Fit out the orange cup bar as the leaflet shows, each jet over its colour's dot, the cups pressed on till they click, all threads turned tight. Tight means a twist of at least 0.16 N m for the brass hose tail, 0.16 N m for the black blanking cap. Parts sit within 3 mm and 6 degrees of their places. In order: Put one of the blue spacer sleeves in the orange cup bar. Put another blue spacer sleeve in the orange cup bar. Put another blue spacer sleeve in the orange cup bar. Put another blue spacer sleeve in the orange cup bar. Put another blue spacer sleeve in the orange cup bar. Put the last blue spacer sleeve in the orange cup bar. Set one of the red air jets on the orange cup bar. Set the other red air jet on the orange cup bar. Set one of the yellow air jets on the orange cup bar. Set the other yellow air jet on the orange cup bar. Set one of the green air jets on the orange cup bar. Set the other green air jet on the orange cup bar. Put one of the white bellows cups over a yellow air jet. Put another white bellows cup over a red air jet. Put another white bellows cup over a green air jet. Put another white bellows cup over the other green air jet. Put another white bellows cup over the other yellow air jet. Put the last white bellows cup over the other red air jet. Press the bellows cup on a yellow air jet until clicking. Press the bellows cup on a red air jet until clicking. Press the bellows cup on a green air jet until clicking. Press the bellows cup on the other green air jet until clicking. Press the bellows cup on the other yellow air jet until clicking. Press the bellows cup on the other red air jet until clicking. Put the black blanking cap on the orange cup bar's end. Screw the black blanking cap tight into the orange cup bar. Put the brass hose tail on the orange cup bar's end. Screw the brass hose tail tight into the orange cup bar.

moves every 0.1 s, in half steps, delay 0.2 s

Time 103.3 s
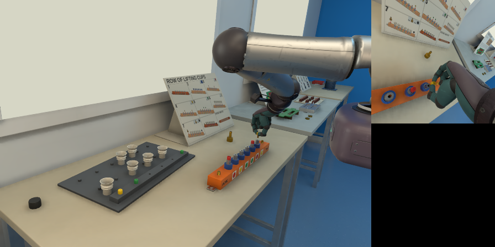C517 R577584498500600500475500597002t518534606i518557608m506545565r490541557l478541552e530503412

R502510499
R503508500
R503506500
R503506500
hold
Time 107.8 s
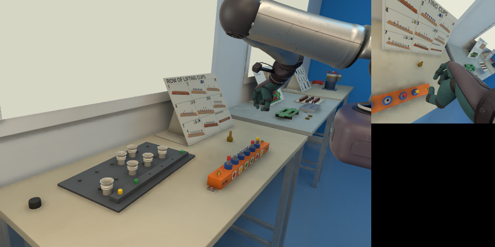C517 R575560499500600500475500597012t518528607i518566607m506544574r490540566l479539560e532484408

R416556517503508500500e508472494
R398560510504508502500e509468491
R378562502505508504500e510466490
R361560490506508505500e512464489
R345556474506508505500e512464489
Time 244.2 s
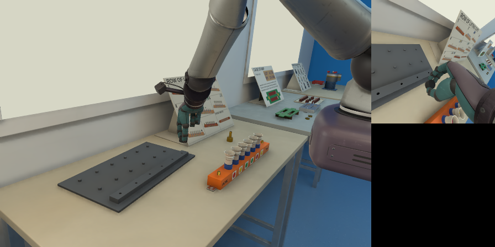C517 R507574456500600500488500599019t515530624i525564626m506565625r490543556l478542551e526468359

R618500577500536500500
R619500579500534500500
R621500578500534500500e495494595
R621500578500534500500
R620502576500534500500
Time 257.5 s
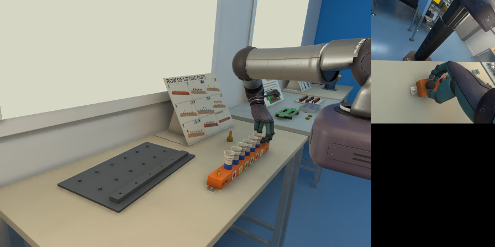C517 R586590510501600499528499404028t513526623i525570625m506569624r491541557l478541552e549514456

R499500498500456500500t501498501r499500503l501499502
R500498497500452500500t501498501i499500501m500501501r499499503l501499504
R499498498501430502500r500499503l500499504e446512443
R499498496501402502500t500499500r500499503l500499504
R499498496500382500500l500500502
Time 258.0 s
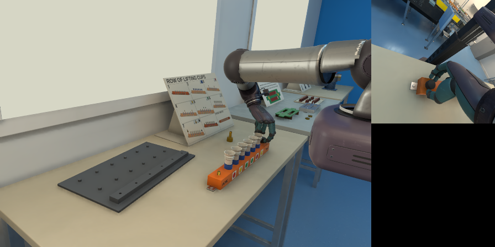C517 R586590510500600500558500419030t515524624i525570625m506569625r490540560l479540555e542515450

R499498496502372499500r500500502l500500502e419508388
R499498496502370499500r500500502
R501498494502370499500e440486400
R502496496500374497500r500501502
R505496496503380498500t500502500i500496500m500498500
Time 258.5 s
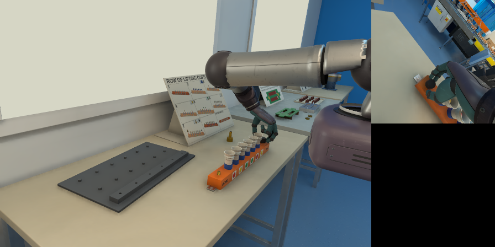C517 R585590509499600500599501485032t515523624i524570626m506570625r490539564l478539559e527517431

R503498498503396498500t500504500i500494500m500495500
R505498496502414499500i500493499m500495500
R503498498502456499500t500504500i500499499m500498500
R502500499502504499500t500503500m500501499
R497500500502552499500t500503501m500502500e486590473
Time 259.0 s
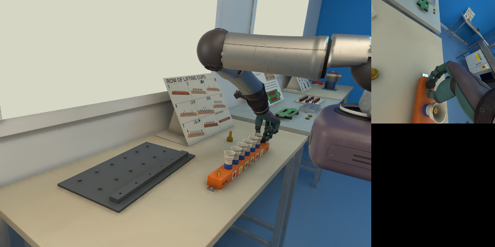C517 R585590509500600499578501562025t515526624i524567626m506567626r490540566l478539559e522501423

R497500500500586500500t501505499i499496499m500496499
R500498500500608500500t502514495i498491498m500490497r500500497l501500498e511602512
R502498499500620500500t503522491i498486496m500485494
R503498498502626499500t502523491i498485496m499485494r500500497l501501497
R503498498500630500500r500500497e561520597
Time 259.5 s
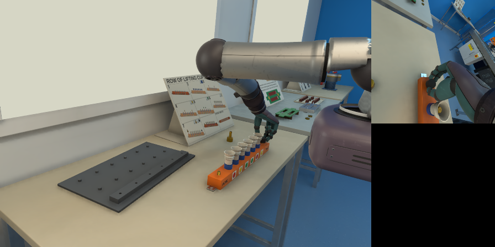C517 R585590509499600500594501535020t515531624i524567625m506567625r490540565l479539559e522512422

R504498499500632500500l500500498
R504498499498632501500t502523491r500500497l500500498
R503496498498632501500l500500498e593488608
R503496498498632501500m501488496r499500497l500501498
R503496498498622501500t501514496i498493498m501494498r500500499l500500499
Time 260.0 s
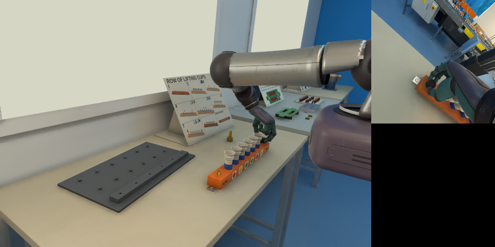C517 R585590510500600501584500446018t515532624i525564625m505564625r491540561l479540555e534517441

R502496496498602501500t500501500i500499500m500499500r500500501l500500501
R502496496500570500500t500498500i500502500m499502500
R502498496501532502500t501497500i500504500m499504500
R500498497501502502500t501497500i500505500e501506502
R500498497501486502500
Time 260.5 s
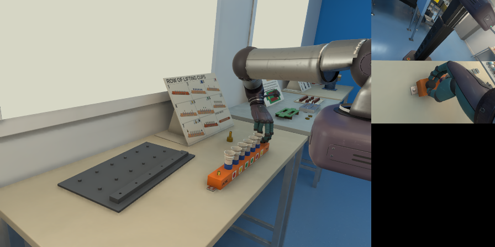C517 R586590510501600500519499402021t514529624i525565625m505566625r491540560l478540554e551513457

R500498497500480500500
R500498497500478500500t500498500m501501500r500500502l500500502
R499500498500462500500t500498500i499500500r500501503
R499500498500428500500t500498500m501501500r500501503l500500503
R498500497501398502500i499501500r499500503e423520428
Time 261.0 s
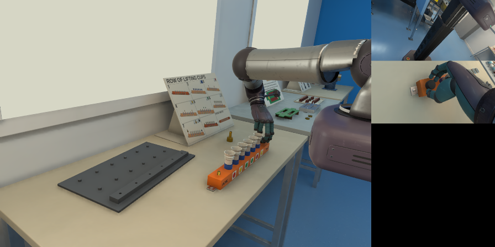C517 R586590510500600500524500403029t515526624i525570625m505569625r491540561l478540555e550514456

R496498495500378500500t500499500
R498498494500372500500r500500502l500500501
R499496496500368497500e412512389
R502496496500368497500r500500501
R502496496502368499500l501499501e431494392
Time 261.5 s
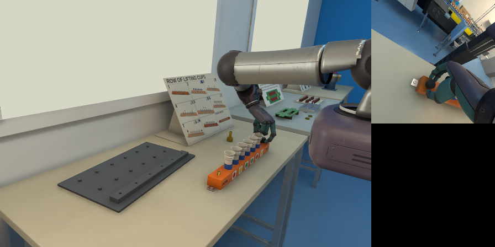C517 R585590510499600500580501440031t515524624i524571625m506570625r490540565l478540558e536517443

R502496496502370499500
R504498495502376499500
R505496496503384498500t500504500i500495500m500495500
R505498496503402498500
R505498496503424498500t500504500i500495500m500495500
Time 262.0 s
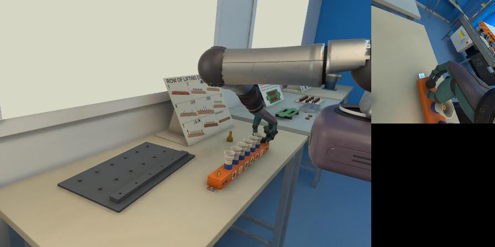C517 R585590509498600499596502529031t515524624i524571625m506570625r490540566l479539559e522513423

R503498498500454497500t500503500i500501500m500501500
Rt500503501i500501500
R502498499502492499500t500503501
Rt500504500
Rt500502499i500499499m500499499
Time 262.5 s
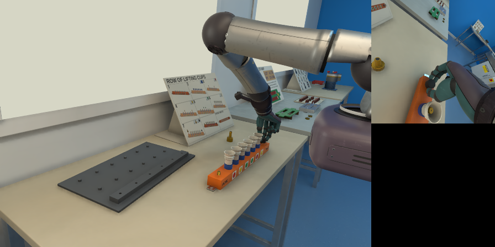C517 R586590509500600500570500572024t515529624i524568626m506567626r490540566l479539560e524494426

Rt501513496i499493499m500493498r500500499l500500499
Rt502522492i499489497m500489496r500500497l500500497
R502500499498514501500t503525491i498488497m500489496l501500497
R502500499498534501500i498488496r500500497
R500498500500560500500t503525490m499490496r500500497l501501498e477616465
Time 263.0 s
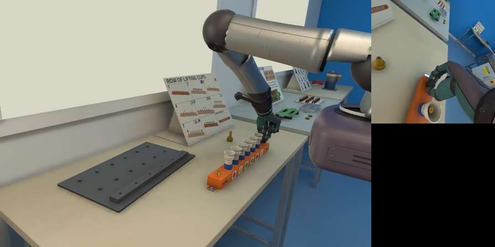C517 R585590509500600500569500572019t515532624i524566625m506565625r490540565l479539558e524492426

R500498500500586500500i499488496l500500498
R500498500499606498500t504527489i499487496m500489495r500500497l500500498e508610507
R503498500499620498500i498486496m500488495r500500497l500500498
R503498500499626498500l500501498e545550571
R503498500502630499500r500501497l500501498
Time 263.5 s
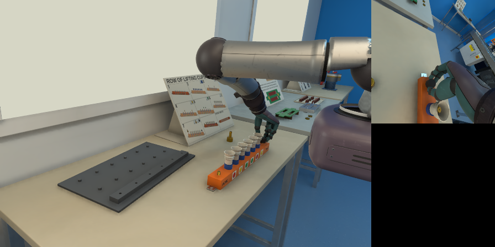C517 R585590509499600500596501528018t514533624i524566625m506565624r490540560l479539554e523515424

R504498499500632500500
R506498501500632500500e586494615
R507498500498632501500r500501499l500501499
R506498498498632501500
R506498498500624503500t503517495i499492498m500493498e595484589
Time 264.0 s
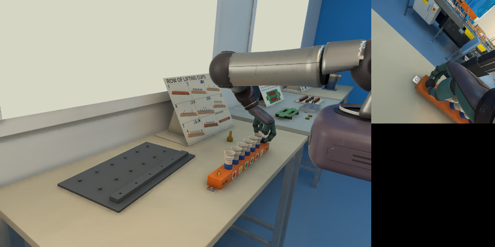C517 R585590510501600501585500448018t514532624i524566625m506565624r490541557l478541552e533517440

R505498496500604503500t501503499i500499500m500499500r500499500l500499501
R505498496500570503500t500499500i500502500m500502500
R502498496500518503500t501497500i500505500m500504500
R500498497500468503500t502494500i500507500m500506500r500500502l501500501
R499500498501420502500t503495499i500503500r500500504l500500502e444514454
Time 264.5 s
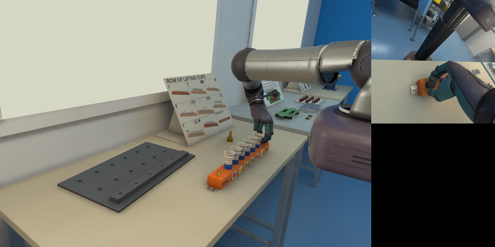C517 R586590510501600500521499402021t513529624i524566625m506565625r490541557l478541552e550514456

R498500497501390502500t502496499m500502500r500500507l501499505
R498498497500376500500t501498500e406522405
R498498497500370500500r500500504l500500503
R498496497500368500500t500500501m500500501l500500502
R499496496502368499500t500501500r500500502l500500502e418508384
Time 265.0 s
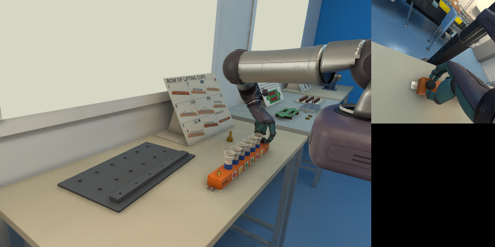C517 R586591510500600500566500425033t515523624i524571625m506571625r490540563l479539557e540516447

R501496494502368499500
R502498496502370499500
R502498496502374499500e458454429
R505498496502382499500t500504500i500496500m500494499e475412466
R505498496503400498500
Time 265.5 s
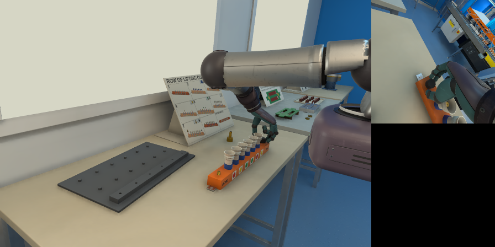C517 R585590509499600500600501509032t515523624i524571625m506571626r490540566l479539559e524516426

R505496496503424498500t500504500m500495500
R503498498503470498500t500504500i500502500m500501500
R502498499502518499500
R499500498500564500500t500504500e487600475
R500498500500592500500t500504499i500496500m500496499
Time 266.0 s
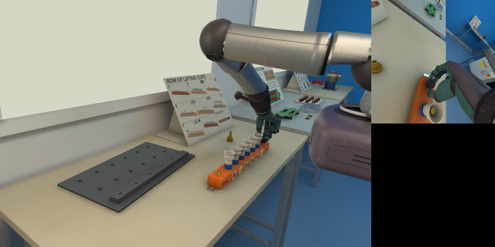C517 R586590509500600500574500568024t515528624i524568625m506566626r490540566l479539559e523497424

R502498499500612500500t501514495i499491498m500490497r500500498l500500498e516600518
R503498500500622497500t502523491i498486497m500486495r500500497
R503498500500628497500t503524491i498487496m500486495l501500497
R504498502499632498500t503524491i498487496r500500497e566512601
R506498501500632500500r500500497l501501498
